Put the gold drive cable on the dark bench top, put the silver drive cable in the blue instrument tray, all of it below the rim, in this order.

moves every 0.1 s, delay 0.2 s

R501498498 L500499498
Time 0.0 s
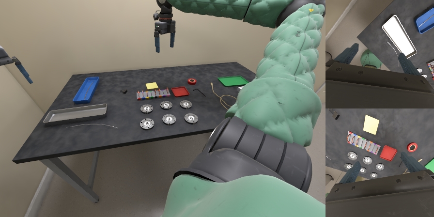C541 R501560436500600500565500576110e613515375 L362567345500600500565500576110e332526222

hold
R502500498500501500500
R505502498500503500500
R508504498500504500500 L501498499
R510507498500506500500
R511509498500507500500e503515503
R512512497499509500500e504521504
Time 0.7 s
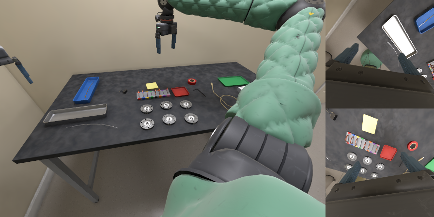C541 R504562436500600500569500572110e615518375 L362567345500600500565500576110e332526222

R513514496499510500500e506523503
R512516495499511500500e504524504
R510518494500511499500e504527504
R507520492499511499500e502525504
R504521491499511499500e501524504
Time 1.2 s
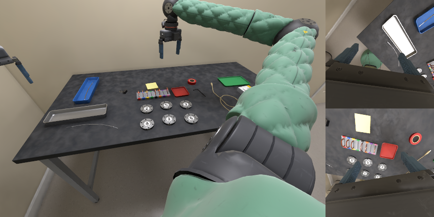C541 R509570435500600499581501559110e619534376 L362567345500600500565500576110e332526222

R501519491500511499500e498527506
R497519490500510499500e495536509
R494518490500510500500e491545513
R490517490500510500500
R486514490501508500500
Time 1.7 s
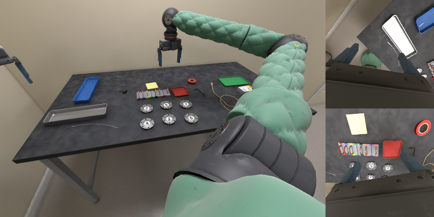C541 R508581432500600497591501542110e620545378 L362567345500600500565500576110e332526222

R485514490501507500500e481556515
R485511490501507500500e479547514
R485507491501506500500e481537512 L500498498
R486504491501505500500
R488503492501504500500
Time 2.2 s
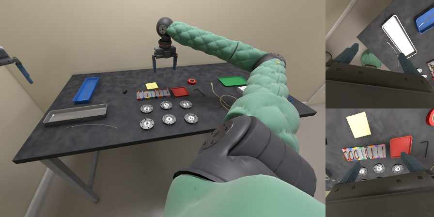C541 R500588428500600499596500530110e614563383 L362567345500600500565500576110e332526222

R491502494501503500500
R493501496
hold
hold
R501498498
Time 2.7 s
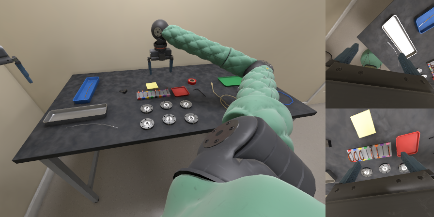C541 R495590426500600500597500525110e609570385 L362566345500600500565500576110e332526222

hold
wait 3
R501497498
R502496497
hold
hold
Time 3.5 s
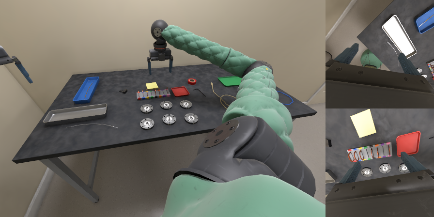C541 R495589426500600500597500525110e609570385 L362566345500600500565500576110e332526222

hold
R489499499500501500494e482520509
R477500500500501500488e467529516
R463500501e450540522
R455500502500501500482e440543523
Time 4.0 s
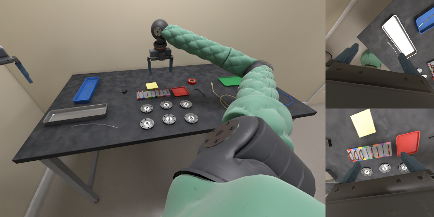C541 R492589425500600500597500525110e604574388 L362566345500600500565500576110e332526223

R450500501e438533522
R448499501501501500476e442517520
R447499500501501500500e446507518
R445499501501501500482e447500517
R445500501e450490516
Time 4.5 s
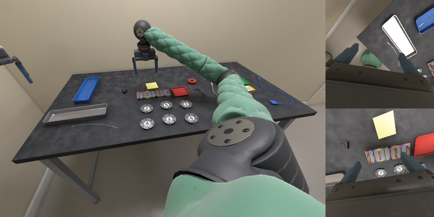C541 R469590427500600500597500523088e577586397 L362567345500600499565500576110e332526222

R444500502500501501494e452481515
R446500502500502501500e455477513
R446500502501502501494e453474512
R446499502e452472510
R446499502500501501494e453474507
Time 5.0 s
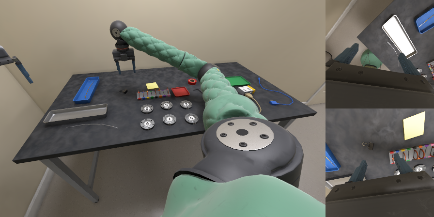C541 R440591428501600499598499521068e554576405 L362567345500600500565500576110e333526222

R446500502500501501500e446481505
R446501502500501501494
R445501502500501501500
R445501502500501501494
R447501502501501501500
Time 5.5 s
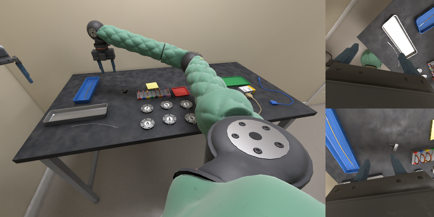C541 R412591430501600499598500519056e529567407 L363566345500600500565500576110e333525222

R447500501501501501494
R449500501e441496489
R452501501500501500500
R462501502
R470501501501501501500
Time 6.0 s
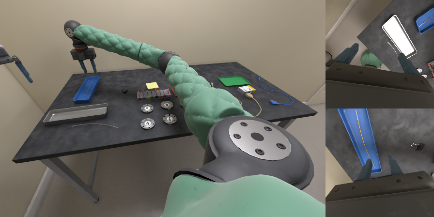C541 R384592431501600500598499518044e502565402 L363566345500600500565500576110e333525222

R484500500
hold
R501499499
hold
hold
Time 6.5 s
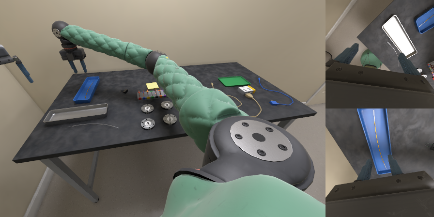C541 R374592431500600500599500517044e495564400 L363566345500600500565500576110e334525222

hold
R500499499
hold
R500498499
hold
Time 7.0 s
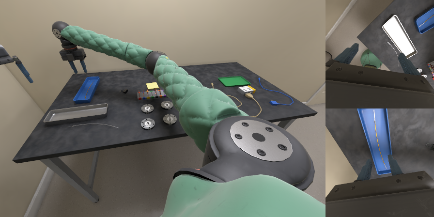C541 R374593432500600500599500517044e494564400 L363566345500600500565500576110e334525222

hold
hold
R500509498500500500476
R500520497
R499533497
R498537497e493517496
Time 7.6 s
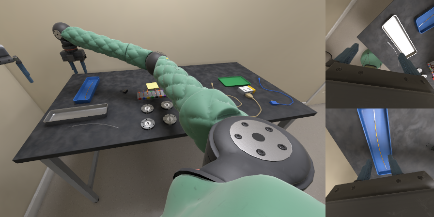C541 R374597431500600500599500517032e495567400 L363566345500600500565500576110e333525223

R499542496500499500500
R500539496
R500535497
R500527498
R500520498
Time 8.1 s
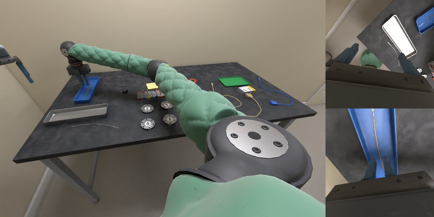C541 R373618430500600500598500517020e496576399 L363567345500600500565500576110e333525222

R500513499
R500505499
hold
hold
R500498498500500500480
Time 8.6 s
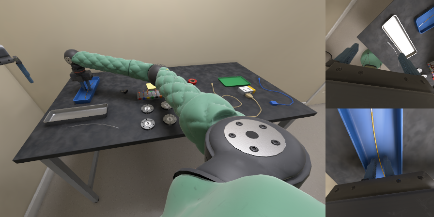C541 R373625430500600500598500517020e496579399 L363567345500600500565500576110e333525222

hold
hold
hold
R501499499
hold
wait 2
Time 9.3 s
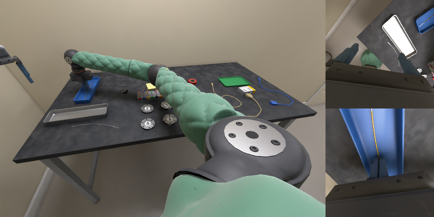C541 R373625430500600500598500517002e496579399 L363567345500600500565500576110e333525222

R500491499
R500482499
R500471498e490489498
R502463497e491485499
R508454496500498500500e496483501
R516451493500495500500e505484503
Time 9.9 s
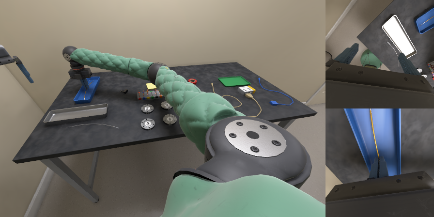C541 R373617430500600500598500517002e496575399 L363567345500600500565500576110e333525222

R530459489500490500500e519488507
R542470484500485500500e534495509
R551483483499483499500e542501509
R553490481499482499500e544502508
R554497480499482499500
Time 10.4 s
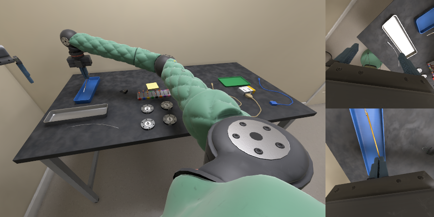C541 R387598426499600501594500533002e513569405 L363567345500600500565500576110e333525222

R554501480499482500500
R551505481499483500500
R545509483499485499500
R533514487500488499500
R522517491500492499500
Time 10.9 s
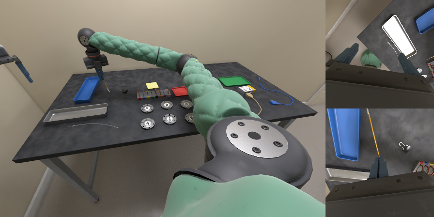C541 R413598417499600500580500561002e539570407 L363566345500600500565500576110e333525222

R511513495500495500500
hold
hold
hold
hold
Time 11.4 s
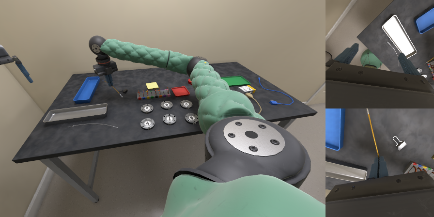C541 R421604414500600500573500569002e546572406 L363566345500600500565500576110e333525222

hold
hold
R499498498
hold
hold
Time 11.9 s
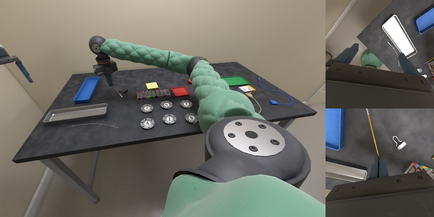C541 R421604414500600500573500569002e545573406 L363566345500600500565500576110e333525222

hold
R501508498e494502500
R501519498
R501529499
R501533499
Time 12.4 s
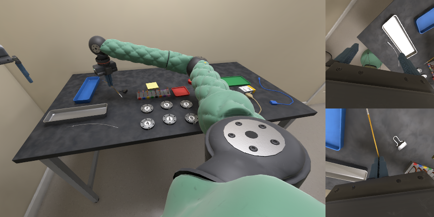C541 R421607414500600500573500569002e546573406 L363566345500600500565500576110e333525222

R501530499
R500523498
R500517498
R500513498500500500520
R501507499
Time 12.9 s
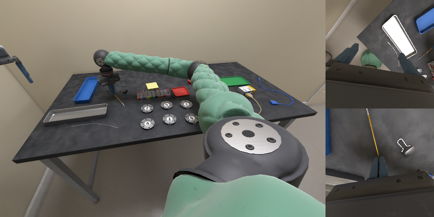C541 R421622414500600500573500569002e547579405 L363567345500600500565500576110e333525222

hold
R500498499
hold
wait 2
R500486499
R500473498500500500534
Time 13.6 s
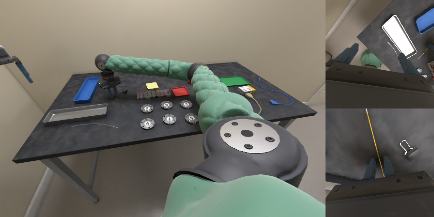C541 R421625414500600500573500569022e547580405 L363566345500600500565500576110e333526222

R499460492500497500500e489486503
R497455485500494500500
R495458472500488500500
R492466460500483500500
R491477452500481500500
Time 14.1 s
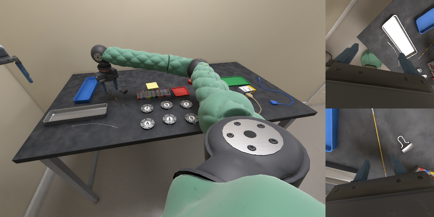C541 R421609410500600500569500573056e545573406 L363566345500600500565500576110e333525222

R490486451500481500500
R491494451500481499500
R491496449500480499500e476502500
R491498449500480500500e475503499
R491498449499480500500e475504499
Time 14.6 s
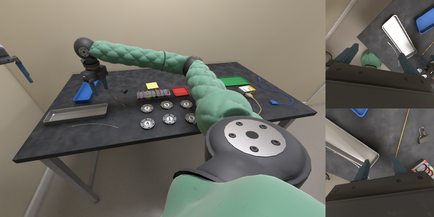C541 R416601386500600500540500592056e536572407 L363566345500600500565500576110e333525223

R491499452499481500500
R492499455500482500500
R493498463500486500500e478495499
R495498471500489500500e483485500
R497497483e489489500
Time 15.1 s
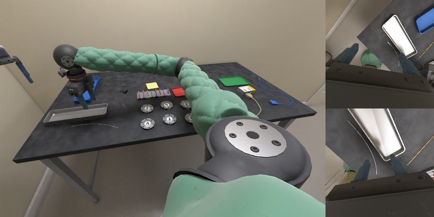C541 R412601362500600500507500600056e526572406 L363567345500600500565500576110e333525223

R499498493e495498500
R500499499499500500500
hold
R501500499500500500464
R502510498
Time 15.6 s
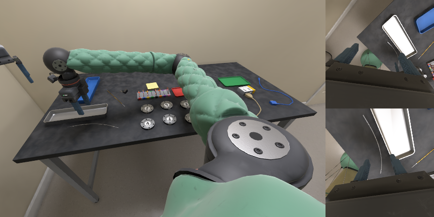C541 R411601357500600500500500600056e524569406 L363567345500600500565500576110e333525223

R504522497
R506534497
R507540498500501500500
R505538498
R502531498
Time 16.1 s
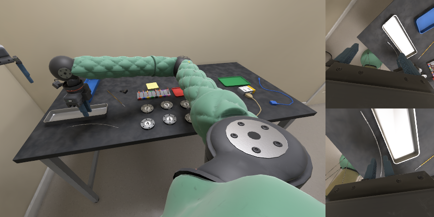C541 R413612356500600500500500600020e527575406 L363567345500600500565500576110e333526223

R500522498
R500516498e499506499
R500507499e497503499
R500501499
R500500499
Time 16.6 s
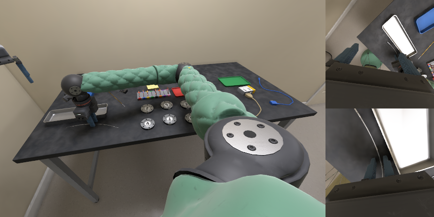C541 R413626356500600500501500600020e529580405 L363567345500600500565500576110e333526223

R500500499500500500480
hold
hold
hold
hold
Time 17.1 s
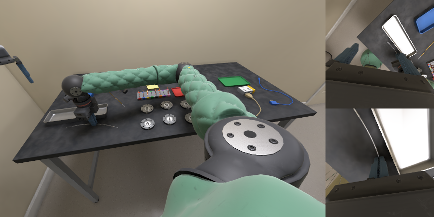C541 R413626356500600500501500600002e529580405 L363567345500600500565500576110e333526223

hold
R500493498
R500483498
R500471499
R499462500
R497452504500504500500
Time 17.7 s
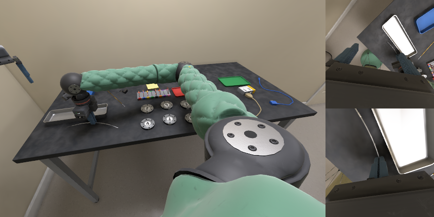C541 R413620356500600500501500600002e528578406 L363567345500600500565500576110e333526223

R494449510500508500500e488479501
R489454520500513500500e489481501
R485465528500517500500e488486500
R482477533500520500500e489490500
R481484536501521500500e486493499
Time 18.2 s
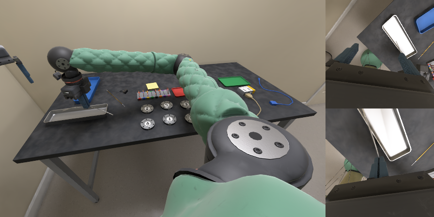C541 R409598364500600499517501598002e525568407 L363567345500600500565500576110e333526223

R481491536501520500500
R481494536501520500500
R481497536501520500500
R481498536501520500500
R481498537501519501500
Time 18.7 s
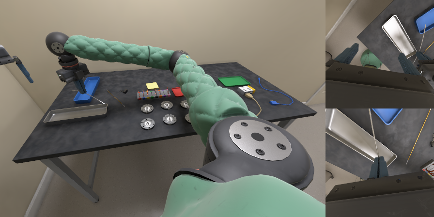C541 R399594383501600500552500586002e520565406 L363567345500600500565500576110e333525223

R481498536501519501500e481500497
R481498535501520500500e481497497
R481498535501520500500
R480499536500520500500
R480498537500520501500
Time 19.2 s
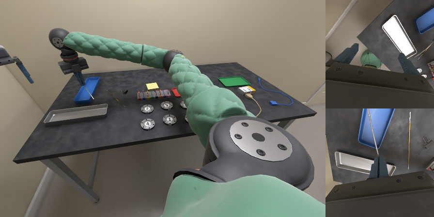C541 R389594403501600500578500562002e513563405 L363566345500600500565500576110e333525223

R481499536501520501500
R481498536501520500500
R481498534501519500500
R482498532501517500500e470497491
R486498527502515500500e474494492
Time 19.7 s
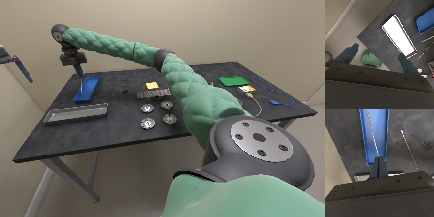C541 R379594422501600499595500531002e502563402 L363566345500600500565500576110e333525222

R489497520501511500500e476497492
R495499510501506501500e482502495
R498498503
hold
R500498498500500500500
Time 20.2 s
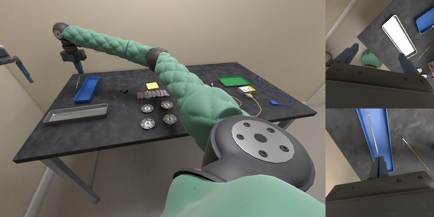C541 R374594431500600500599500515002e496561401 L363567345500600500565500576110e334525222

hold
R500502498
R501511498
R502521497
R502531497
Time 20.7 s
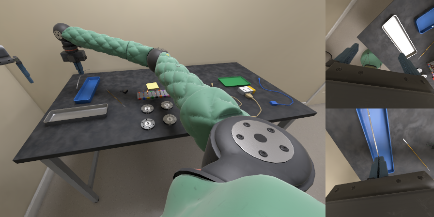C541 R374596431500600500599500515002e497562401 L363567345500600500565500576110e333525222

R502537497
R501540497e494519497
R500536498e493518496
R500527498e490515496
R501521498
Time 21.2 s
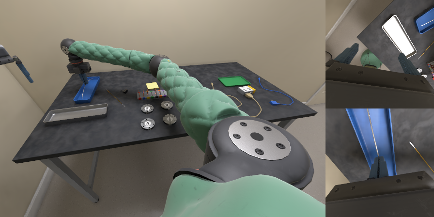C541 R375615430500600500599500515002e498570401 L363566345500600500565500576110e333525222

R501516499
R500513499500500500520
hold
R500500498
hold
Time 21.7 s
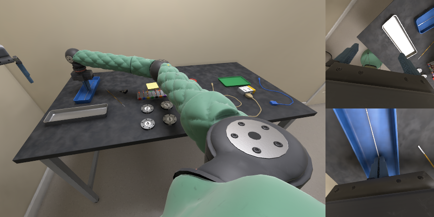C541 R375624430500600499599500515010e499575400 L363567345500600500565500576110e333525222

hold
hold
R500488499
R500478499
R500467499
R500462498
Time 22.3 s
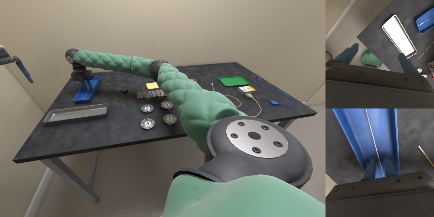C541 R375621430500600500599500515022e499573401 L363567345500600500565500576110e333525222

R500456498e488481498
R500453499
R501454499
R500458498
R500465498
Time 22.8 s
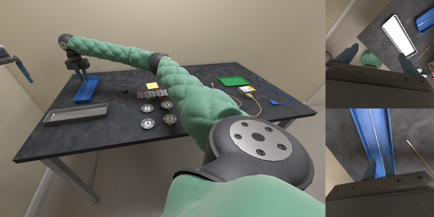C541 R375601430500600500599500515022e498563401 L363566345500600500565500576110e333525222

R500473499
R500484499
R500493498
hold
hold
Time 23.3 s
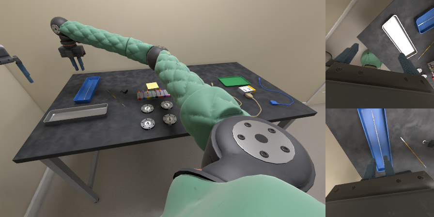C541 R375588430500600500599500515022e496559401 L363566345500600500565500576110e333525222

hold
hold
R501498498
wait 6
R501498499
hold
hold
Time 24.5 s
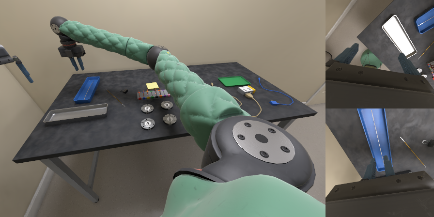C541 R375588430500600500599500515022e496559401 L363566345500600500565500576110e333525222

R500498498
hold
hold
hold
hold
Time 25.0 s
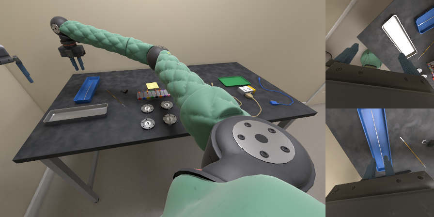C541 R375588430500600500599500515022e496559401 L363566345500600500565500576110e333525222

hold
hold
hold
hold
hold
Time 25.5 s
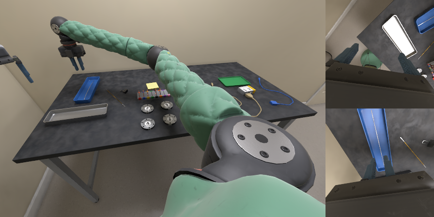C541 R375588430500600500599500515022e496559401 L363566345500600500565500576110e333525222

done
